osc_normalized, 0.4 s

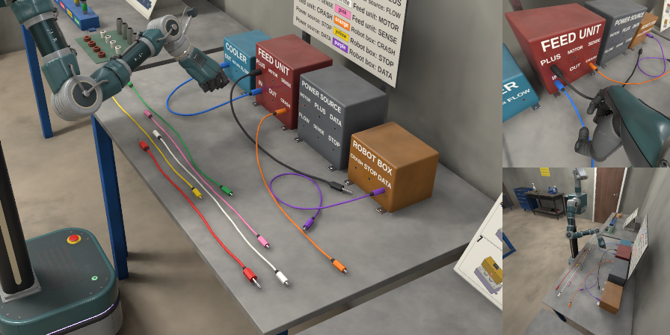R 519 -229 101, 30 35 -89, 51 -85 -16, 14, tips 17 27 106, 17 67 107, 7 43 74, -10 40 65, -22 39 59. Base. Camera -222 -1772 989, 40 72 -57, 87 -49 0

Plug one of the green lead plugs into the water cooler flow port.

[-0.301, 0.627, 0.002, -0.072, -0.064, 0.578, 0.72, 0.000, 0.000, 0.000, 0.000, 0.000, 0.000, 0.000, 0.000, 0.000, 0.000, -0.001, 0.008, 0.000, 0.000, 0.000, 0.000, 0.000, 0.000]
